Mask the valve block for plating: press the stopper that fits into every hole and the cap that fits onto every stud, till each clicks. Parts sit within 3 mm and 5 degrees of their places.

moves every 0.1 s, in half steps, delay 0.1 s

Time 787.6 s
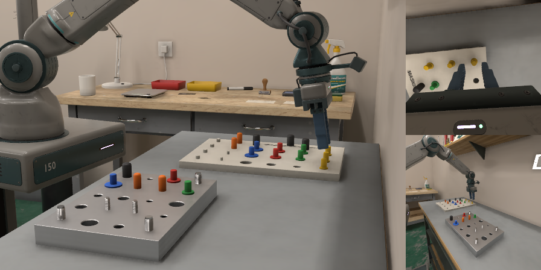C513 R560564512517598494470500405031e476468543

R503556497e518526501
R502540499e514520501
R500522500e507512502
hold
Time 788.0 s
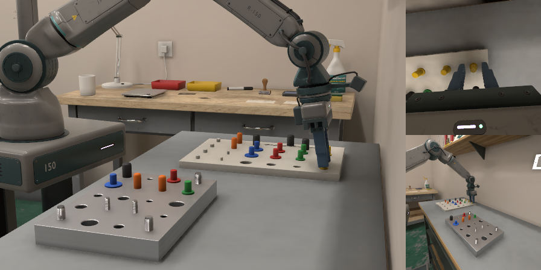C513 R561573512516599495470500405031e480472543

hold
hold
R498500501500500500469
hold
hold
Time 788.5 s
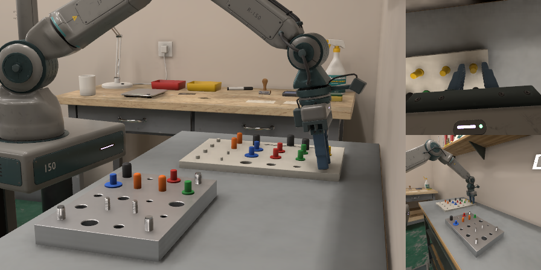C513 R561574512516598495470500405031e480473543

hold
R500484500
R500458500
R488436494
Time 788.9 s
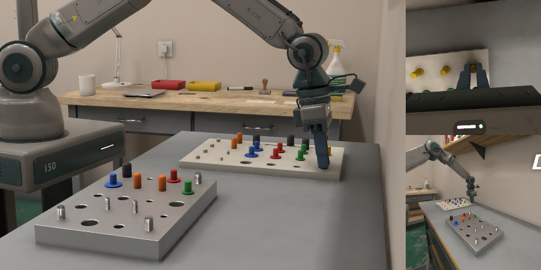C513 R561574512516599495470500405010e480473543

R466426486
R438438478
R415462471
R403488466
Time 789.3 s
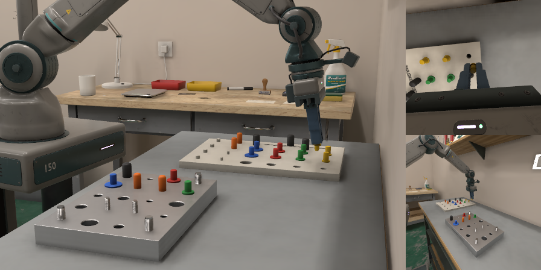C513 R554560510517598494470500405010e472463543

R399498464
R399500464
R397500465
R397500465
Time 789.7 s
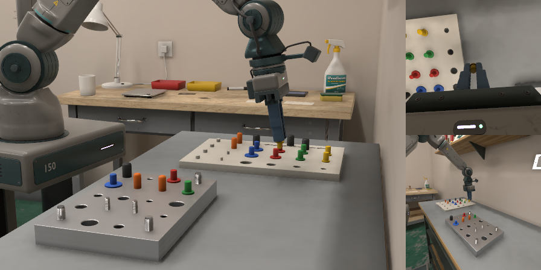C513 R536559504517598495470500405010e460451540

R397500465
R399500464
R399500464
R397500462
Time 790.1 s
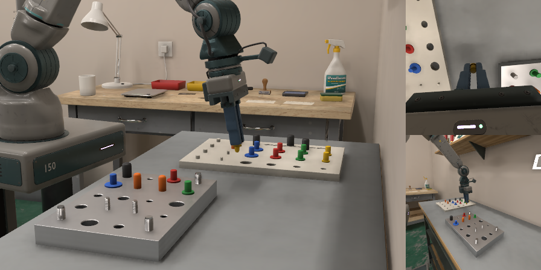C513 R515559497517598495470500405010e447444536

R397500465
R397500465
R397500465
R407506467
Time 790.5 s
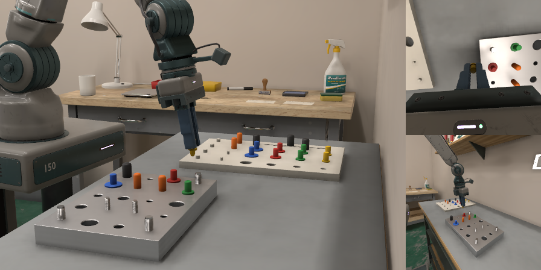C513 R492559489517598495470500405010e436438533

R425514474
R451516483
R478510492
hold
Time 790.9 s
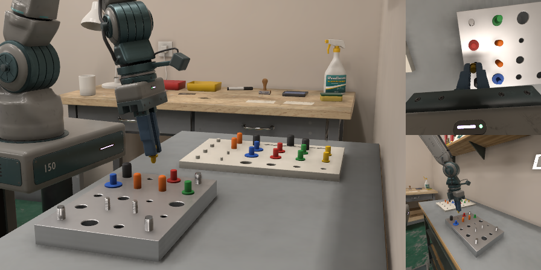C513 R477560484517598495470500405010e429436530

hold
hold
R499522498e521508494
R500542500
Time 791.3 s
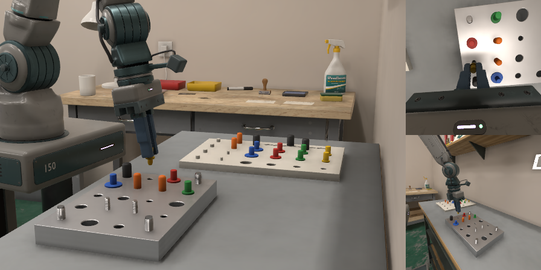C513 R475561483517598495470500405010e429437530

R502546499
R500536500
R498526501
R502524499
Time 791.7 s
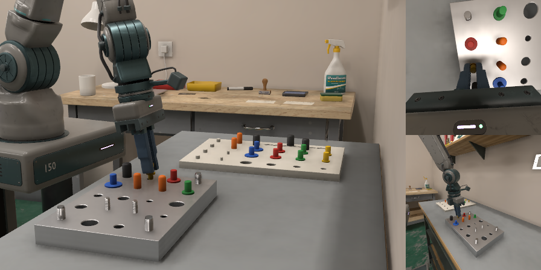C513 R475569483516599495470500405010e435439526

R503522500
R503526500
hold
R503524500
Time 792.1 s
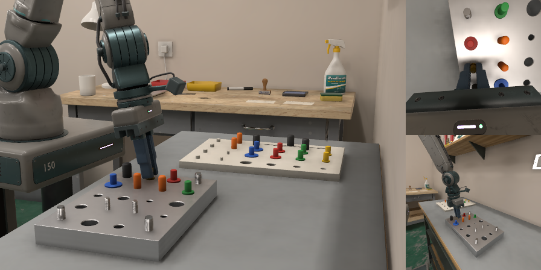C513 R475571483517598494470500405011e436440524

R502512499
R500500500
R500496500
hold
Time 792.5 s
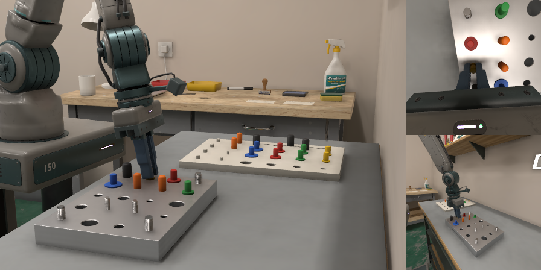C513 R475571483517598495470500405010e435440525

hold
R500496500500500500521
hold
hold
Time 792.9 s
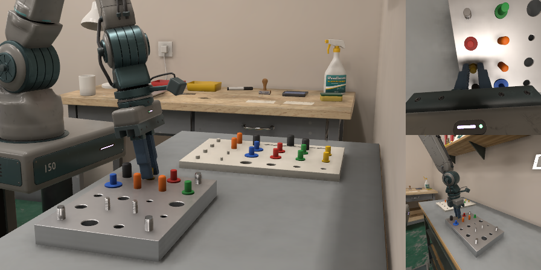C513 R475571483517598495470500405030e435440525

hold
R500496500
R501476502
R506456508
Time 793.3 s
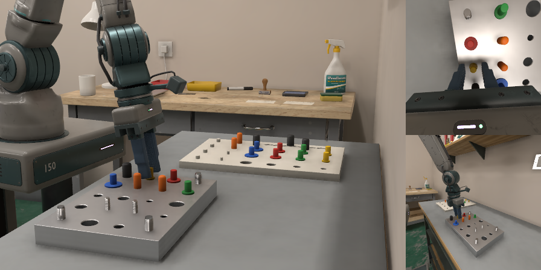C513 R475570483517598495470500405031e435440525

R529458533
R555474561
R573490577
R577498582
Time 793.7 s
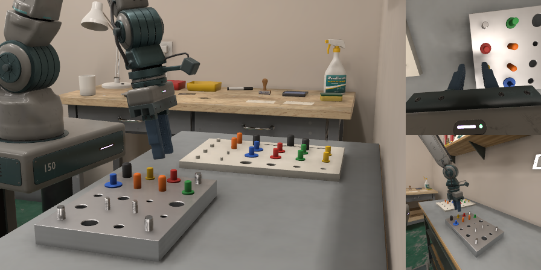C513 R483563491517598495470500405031e432437532

R574500582
R574500582
R574500582
R575500581
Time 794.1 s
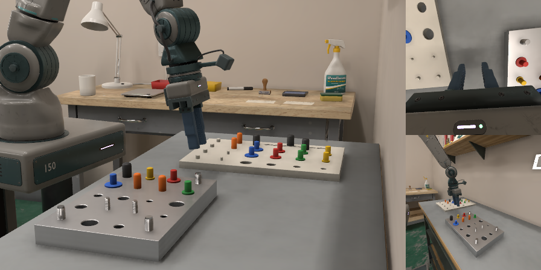C513 R498562508516598494470500405031e438438540

R575500581
R574500582
R573500580e538520547
R571502579e538522547
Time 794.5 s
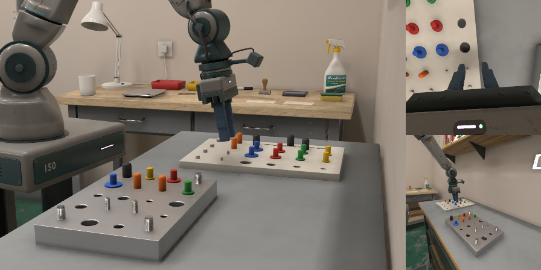C513 R513562524516598494470499405031e445442548

R563506568e536524538
R547512552e530522527
R525508528e518514513
R509504511e507506505
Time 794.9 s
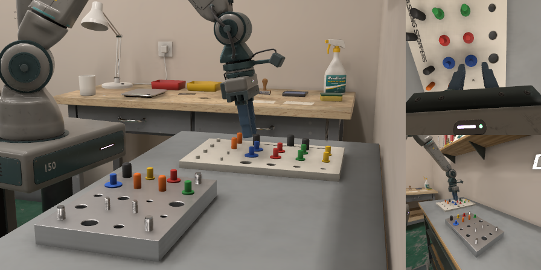C513 R525564537516599494470499405031e453446557

R502500499502500499500
hold
hold
R500522500
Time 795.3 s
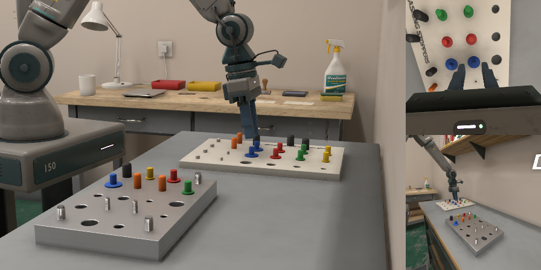C513 R526564537517598495470500405031e454447557

R500544500
R502554499
R502542499
R499522498
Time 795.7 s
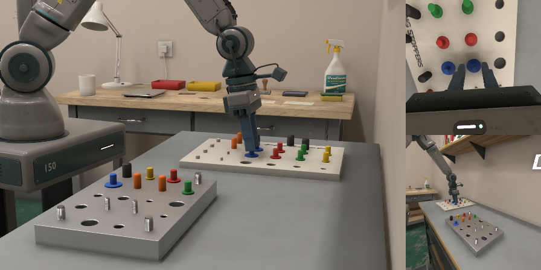C513 R526572537516599495470500405031e458450556

hold
R500500500
hold
R500500500500500500469
hold
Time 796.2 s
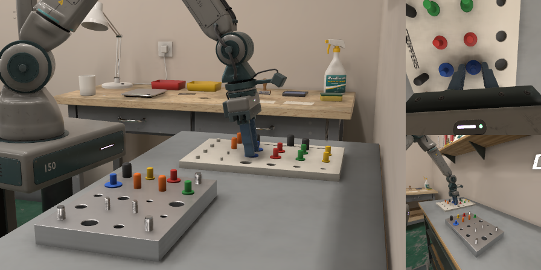C513 R526574537517598495470500405031e459451556

hold
hold
R500496500
R500474500
R499446496
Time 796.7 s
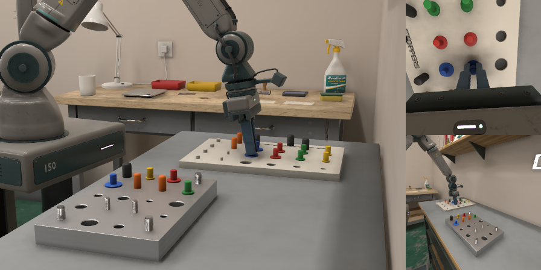C513 R526574537517598495470500405010e459451556

R488428476
R478426451
R467450421
R460478403
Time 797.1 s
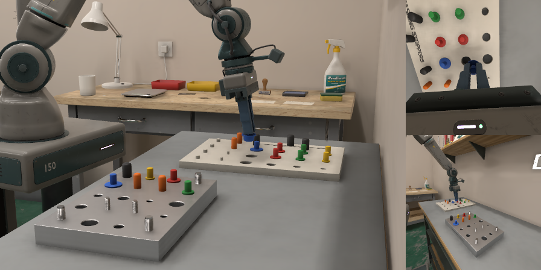C513 R523560531517598495470500405010e451445554

R457498396
R457500396
R457500396
R456500394e494500458
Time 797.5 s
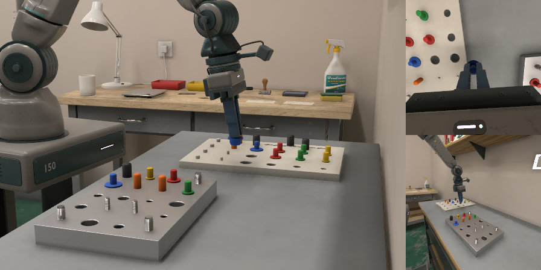C513 R514559510517598495470501405010e447442544

R456500394498500501500
R456500394
R456500394
R456500394
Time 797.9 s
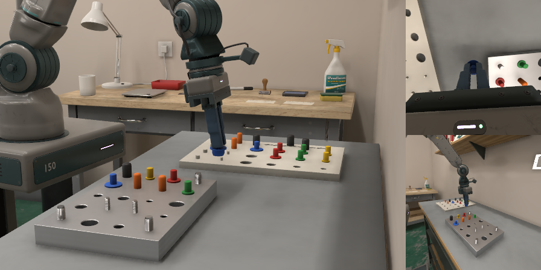C513 R505559488516599495470500405010e445443535

R457500396
R457500396
R457500396
R457502399
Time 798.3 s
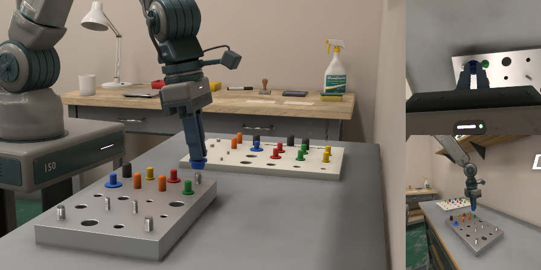C513 R496559467516599495470500405010e444444524

R464510414
R473518435
R487514464
R496506488
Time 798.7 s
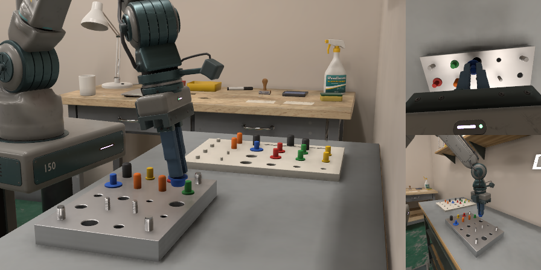C513 R490561451516599495470500405010e444448513

hold
hold
R500520500
R500540500
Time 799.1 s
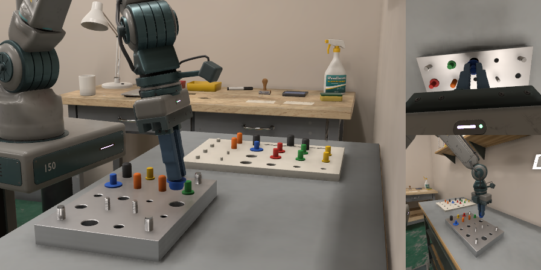C513 R490562450517598495470500405010e444449512

R500546500
R500534500
R500526500
R500524500
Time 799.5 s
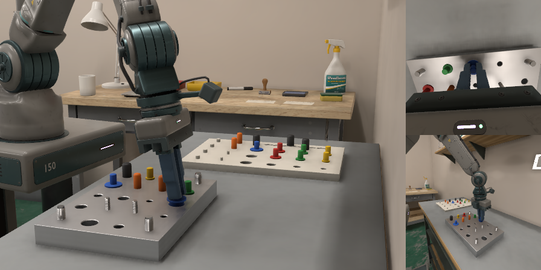C513 R490569450517598495470500405010e446452509

R501522502
R501524502
R501526502e515512496
R501524502
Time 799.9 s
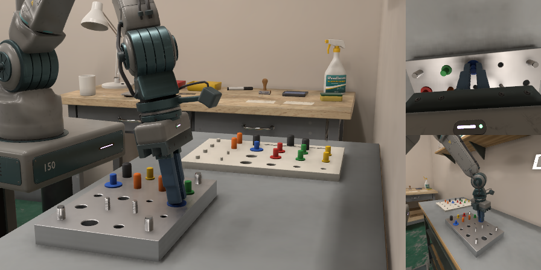C513 R490571450517598494470500405010e447453508

R501512502
R498500501
R498496501
hold
